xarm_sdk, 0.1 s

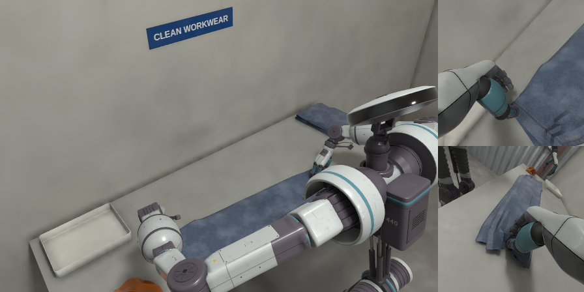R 535 -405 824, 1 1 -100, -2 100 1, 2, tips 23 57 152, 30 81 154, 6 79 155. L 638 531 939, 1 0 -100, -91 41 -1, 50, tips 21 -22 153, 30 -93 155, 6 -93 154. Base. Camera -425 934 2176, 67 -46 -58, -59 -80 -4
right.set_servo_cartesian([535.0, -404.7, 824.0, 179.3, 0.4, -179.0])
right.set_gripper_position(15)
right.move_thumb(23.3, 57.3, 151.8)
right.move_index(30.1, 81.1, 154.0)
right.move_middle(6.4, 78.6, 154.8)
left.set_servo_cartesian([638.2, 531.4, 939.1, -179.6, -0.1, -114.5])
left.set_gripper_position(360)
left.move_thumb(21.2, -22.4, 153.5)
left.move_index(29.6, -93.0, 154.6)
left.move_middle(5.6, -93.3, 154.5)
base.move(0.0, 0.0, 0.0)

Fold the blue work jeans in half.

right.set_servo_cartesian([534.1, -405.2, 824.0, 179.7, 0.2, -179.0])
right.set_gripper_position(1)
right.move_thumb(26.3, 89.1, 134.5)
right.move_index(29.6, 59.1, 146.3)
right.move_middle(6.8, 64.3, 149.1)
left.set_servo_cartesian([638.6, 530.9, 939.1, -179.7, 0.0, -114.5])
left.set_gripper_position(358)
left.move_thumb(21.3, -21.9, 153.5)
left.move_index(29.7, -93.6, 154.5)
left.move_middle(5.6, -93.1, 154.4)
base.move(0.1, -0.2, 0.0)
